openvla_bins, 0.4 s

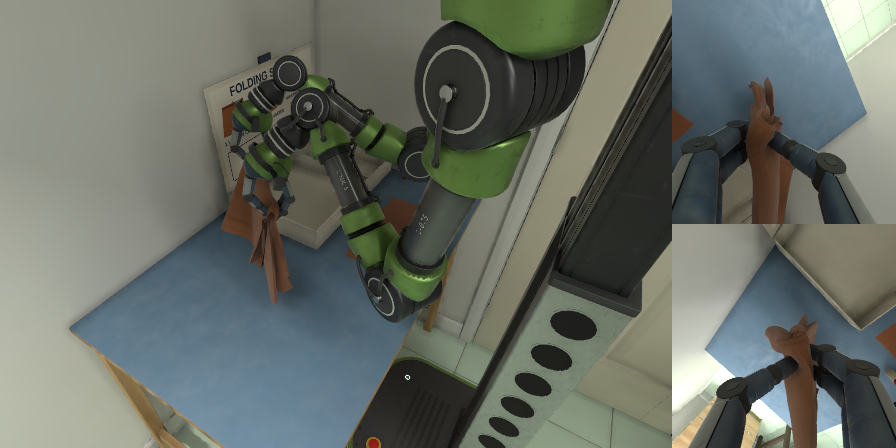R -215 -151 963, -23 78 58, 93 -1 37, 1, tips 0 6 139, 12 24 146, -12 24 146. L -155 -27 820, -23 78 58, -93 0 -37, 2, tips 0 -9 140, 12 -29 145, -12 -28 145. Base. Camera 822, 2 -76 -65

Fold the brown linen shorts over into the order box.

136 89 148 125 141 152 0 128 128 128 128 128 128 128 128 128 117 92 145 126 142 151 0 128 128 128 128 128 128 128 128 128 128 128 128
